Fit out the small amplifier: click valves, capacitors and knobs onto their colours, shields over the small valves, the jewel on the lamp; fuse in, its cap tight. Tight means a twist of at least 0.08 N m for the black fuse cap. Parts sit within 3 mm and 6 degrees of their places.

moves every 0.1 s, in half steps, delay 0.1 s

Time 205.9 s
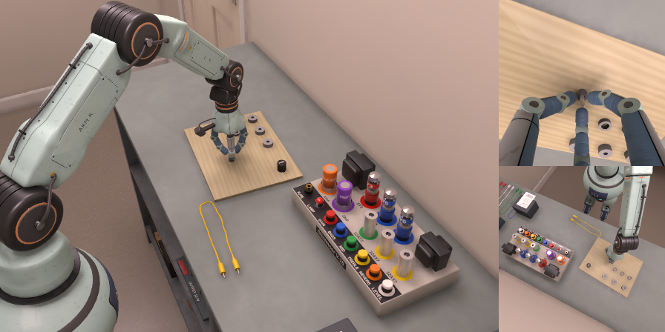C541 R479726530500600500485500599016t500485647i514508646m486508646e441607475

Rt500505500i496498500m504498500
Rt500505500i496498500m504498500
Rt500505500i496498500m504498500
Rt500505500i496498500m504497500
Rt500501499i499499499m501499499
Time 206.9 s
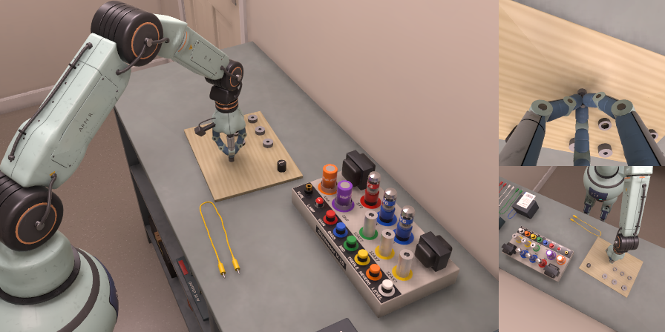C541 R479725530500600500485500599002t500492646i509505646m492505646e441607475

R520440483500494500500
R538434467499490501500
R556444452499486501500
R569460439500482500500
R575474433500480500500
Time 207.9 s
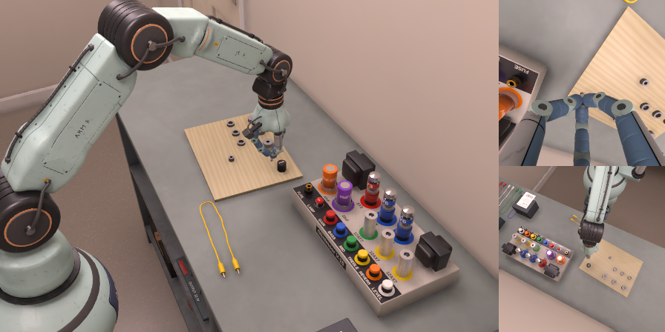C541 R509706504500600500458500591002t500492646i508505646m492505646e450599458

R576498432499486499500
R575502433500488500500
R562508446500492500500
R544512462
R523510480
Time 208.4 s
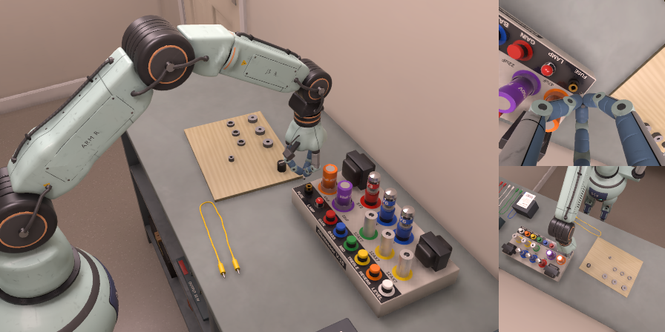C541 R527707487499600500448499585002t500492646i508505646m492505646e459604450

hold
hold
hold
hold
R500508500
R501514499
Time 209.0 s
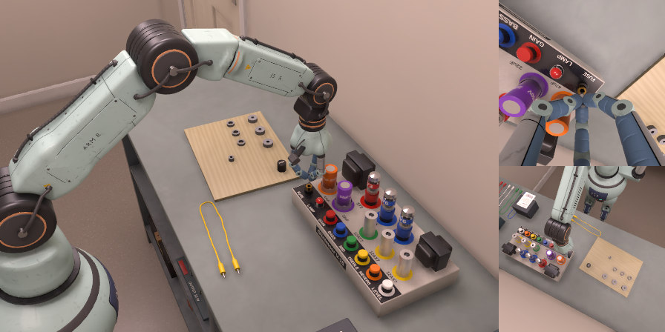C541 R529708486500600500448500586002t500492646i508505646m492505646e461605449

R501512499501500501500
R501506501
R500508500
R500512500
R500516500
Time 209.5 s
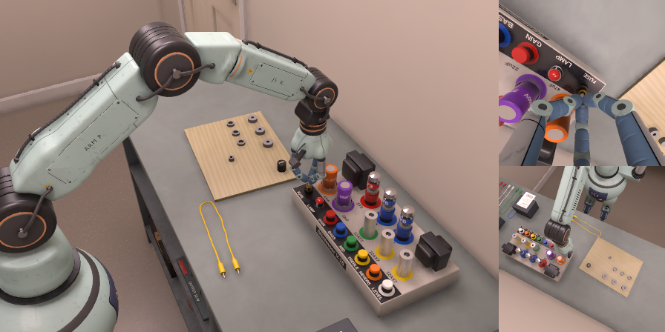C541 R529711486499600501448499586002t500492646i508505646m492505646e462607449

R500516500
R500510500
R500504500
hold
hold
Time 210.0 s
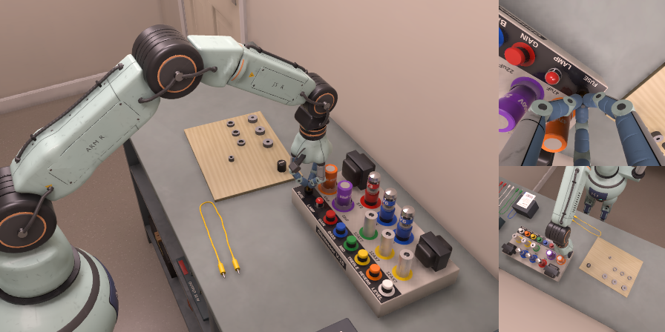C541 R529714486499600501448499586002t500492646i508505646m492505646e463608450

R500502500
Rt500503499i496497498m505498498
R500502500t500501499i499499499m502499499
Rt500499500i501501500m499501500
Rt500497500i503502500m497502500
Rt500495500i504503500m496502500
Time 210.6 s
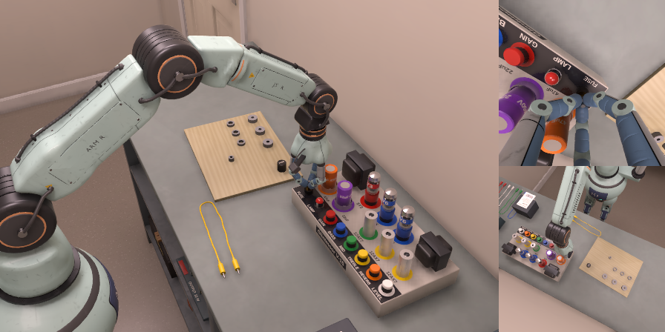C541 R529714486499600501448499586004t500491646i510505646m491505646e463608450

Ri503502500m496502500
Rt500496500
Rt500497500
R500498500
R499484501i501500500
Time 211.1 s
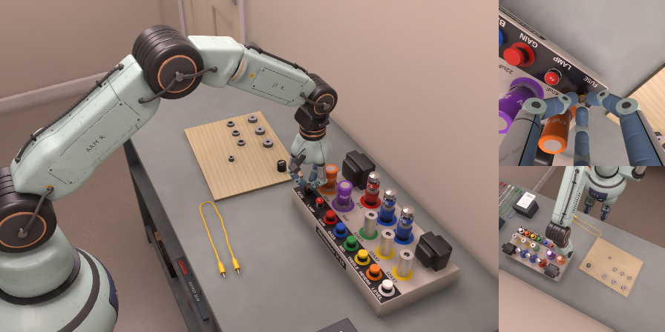C541 R529714486499600501448499586014t500485646i513508646m487508646e463608450

R496468510t500493500i506503500m494503500
R483462534t500488500i510506500m490506500
R472466560500502500500
R467482577
R462500584500502500500
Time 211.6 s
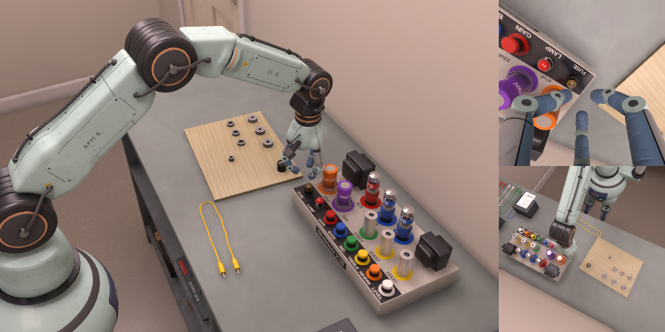C541 R526707492499600501449499586033t500475646i521512646m479512646e460605452

R461516585500502500500
R464524582500502500500
R467538574500502500500
R472552562
R483556540
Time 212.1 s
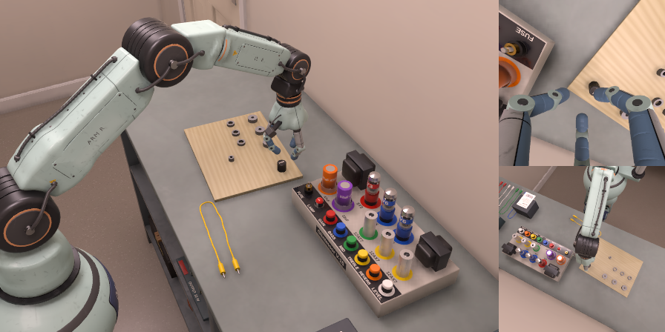C541 R517711514500600500450500587038t500473646i523513646m477514646e456611464

R493548518
R497526506
hold
hold
hold
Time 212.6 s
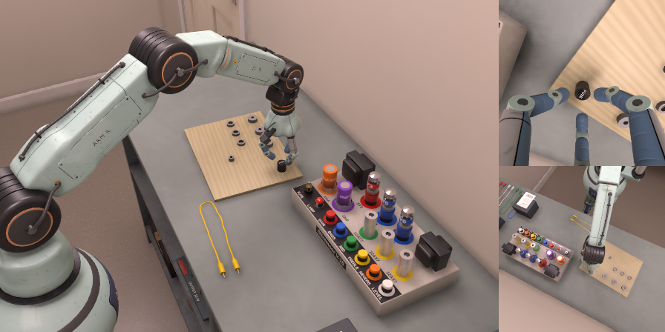C541 R514721520500600500450500587038t500473646i523513646m477514646e457618468

R499516499
R497532497
R499534499499502499500
R500526500
R499514501500500500500
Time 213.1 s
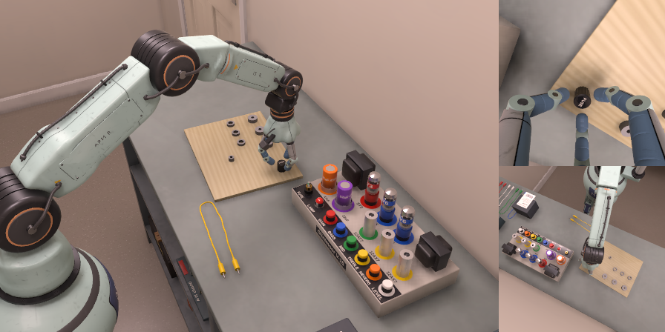C541 R514726519500600500451500587038t500473646i523513646m477514646e458620469

R500506500
hold
Rt500505500i496497500m504497500
Rt500511500i490494500m509494500
Rm509494500
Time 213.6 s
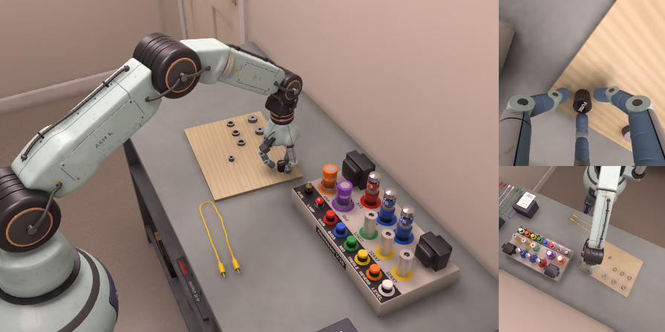C541 R514728520500600500451500587037t500473646i523513646m477513646e458621469

Rt500501500i498499500m502499500
Rt500504498i494497497m506497497
Rt500508496i489494494m511494494
R500498500t500510496i487492493m513493493
R500494500
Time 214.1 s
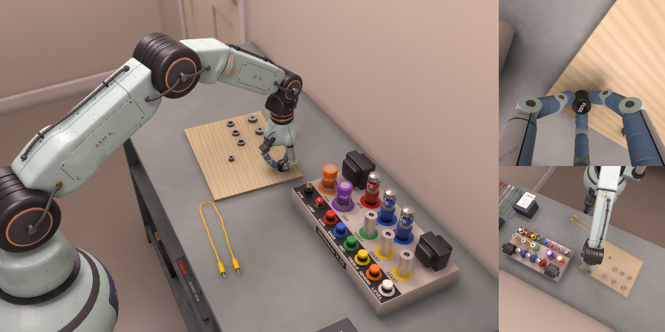C541 R514728520500600500451500587020t500482646i516509646m484509646e458621469

R500488500i488494494
R499480499
R500474497
R503466494
R506460489
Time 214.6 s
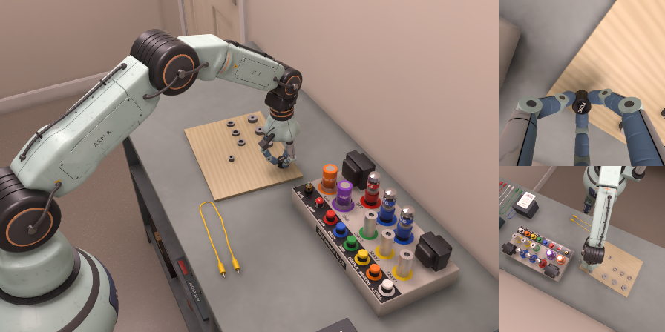C541 R514723519500600500451500587020t500482646i516508646m485509645e457617468

R507458484
R508458480500498500500
R511462474500492500500
R515466470500484500500
R517472466500476500500
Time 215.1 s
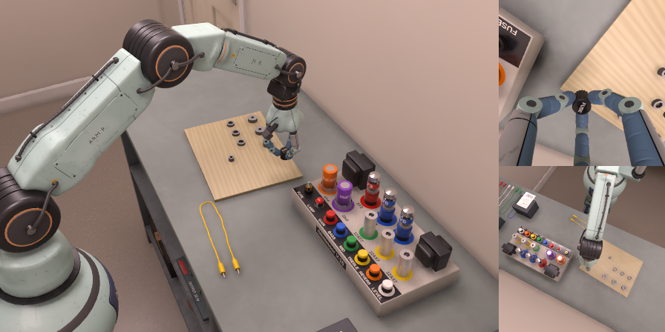C541 R516713515500600500449500586020t500482646i516508646m485509645e456612464

R517476463500472500500m510493495
R517480460500468500500
R520482460499466499500
R520488457497464500500
R520490457499464501500
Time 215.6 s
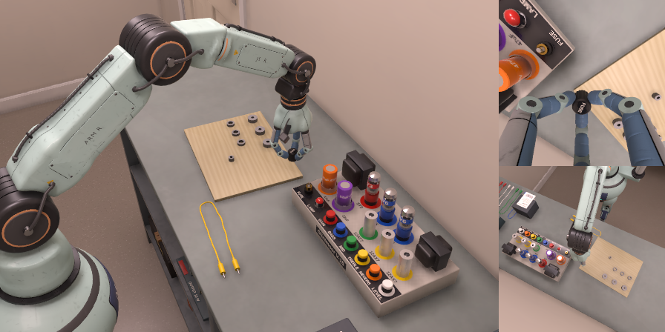C541 R520707505500600500428500569020t500482646i515509646m485509645e457607458

R520492457500464500500
R521494456500466500500
R520496457500468500500
R520498460500470500500
R517500463499474499500
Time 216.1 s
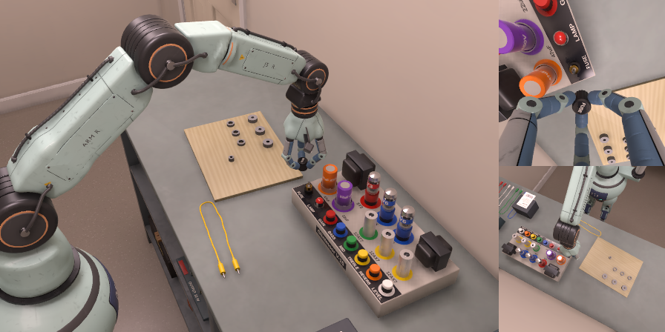C541 R526705493500600500409500542020t500482646i515509646m484509645e459605452

R514504469499480499500
R511508480500488500500
R506512489
hold
R500502500
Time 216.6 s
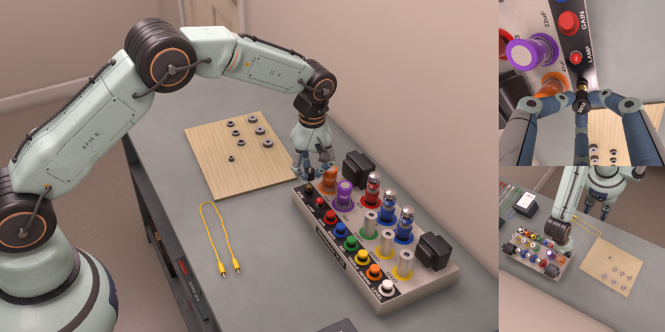C541 R529706486500600500404500528020t500482646i515509646m484509645e461605449

R500500500
hold
R500502500
R500506500499500499500
R500512500497500497500
R500520500
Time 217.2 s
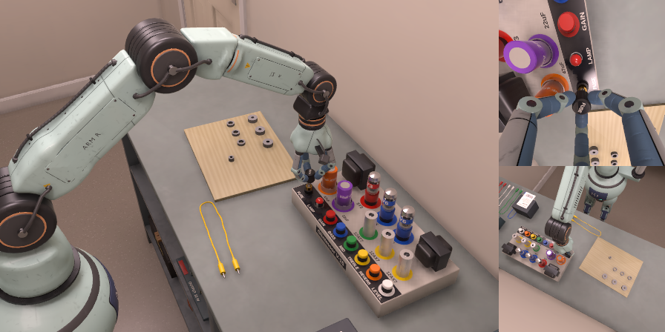C541 R529708486500600499404501528020t500482646i515509646m484509645e461605449

R500524500
R500522500
R500518500
R500514500
R500510500
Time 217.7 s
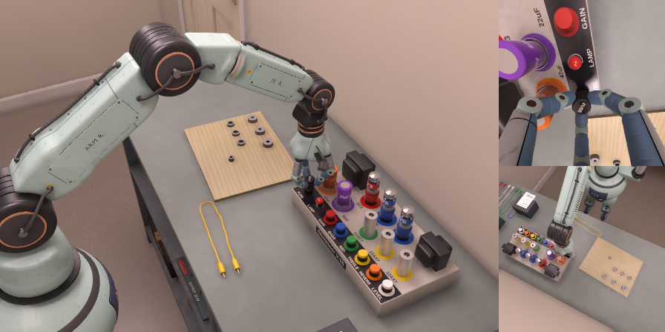C541 R529713486501600498404501528020t500482646i515509646m484509645e462607450

R500506500
hold
Ri487495494
hold
R500502500500506500500
R500502500499534501500
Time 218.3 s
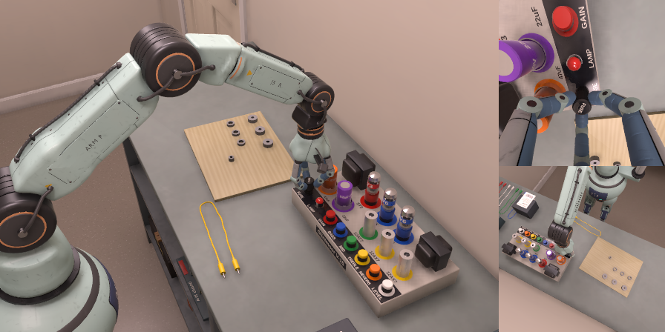C541 R529714486501600499404501528020t500482645i515509646m485509645e462608451

R501502499499564501500
R501502499500580500500
R499502499500584500500
R499502499500584500500
R499502499500576500500t500506497i491496496m508495496
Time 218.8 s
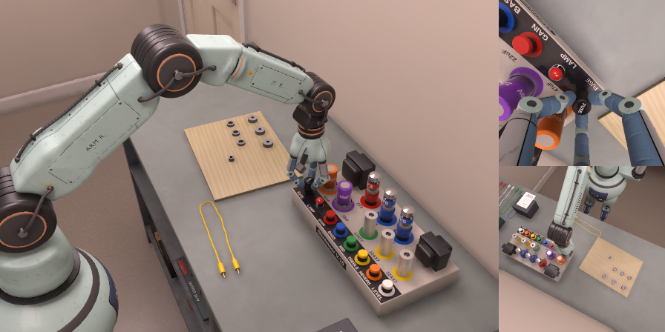C541 R529714486500600498439502579019t500482645i515509646m484509646e463608451

R499500499500550500500t500502499i497498499m503498499
R499498499t500499500i501500500m499501500
R500498500501494501500t500497500i502501500m499501500
R500500500500474500500t500498500
R500500500500442500500
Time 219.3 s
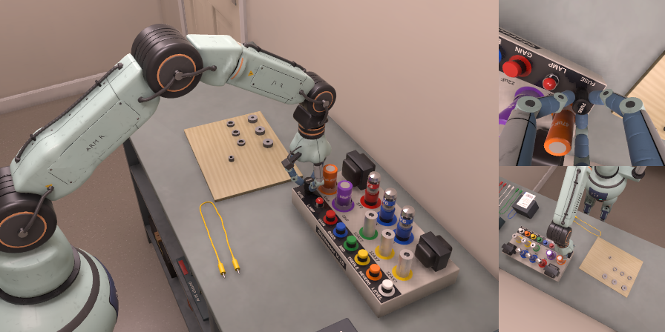C541 R529714485499600498461501592024t500480646i516510646m482510646e463608450

R500500500500416500500
R503500500500402500500
R503500500499404499500t500503501i497498501m503498501
R501500501499428499500
R500500500500458500500t500503501i502500500m499501500
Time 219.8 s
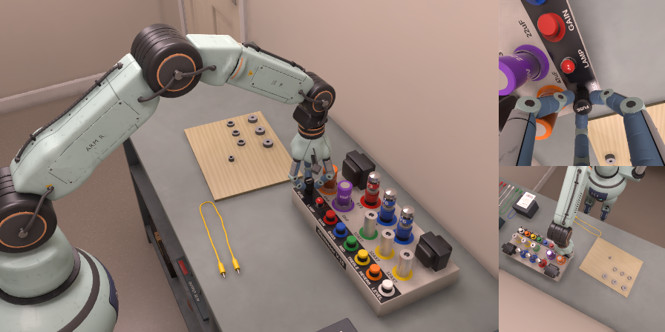C541 R529714485501600498408501539023t500481646i516510647m482510647e462608451

R500500500500482500500t500501500i499498499m502500499
R500500500500502500500t500504498i494495497m507497497
R500500500500536500500t500506497i489493495m512494495
R500500500500566500500t500506497
R499500499500580500500t500506497i490496496
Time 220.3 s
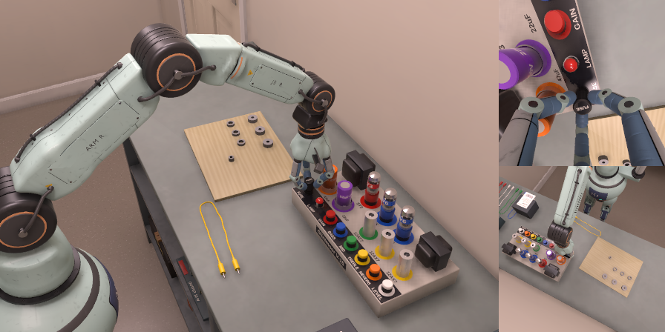C541 R529714486500600498413501550020t500483646i516508646m484509646e462608451

R499500499500584500500i489496495m510494495
R499500499500582500500t500508497i488495495m511493495
R499498499501578501500t500506497i491496496m509494496
R499498499501550501500t500502499i497498499m503498499
R500500500500520500500t500499500i501500500m500501500
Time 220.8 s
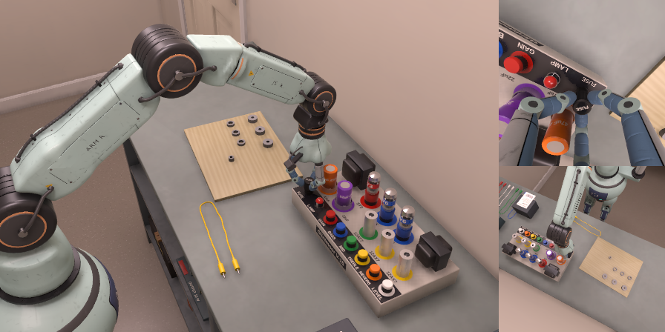C541 R529714485499600498462501592020t500483646i515509646m483509647e463608450

R500500500500494500500t500496500i503501500m498502500
R500500500500474500500i503502500m498502500
R500500500500444500500
R501500501499416499500
R501500501499402499500i501501500
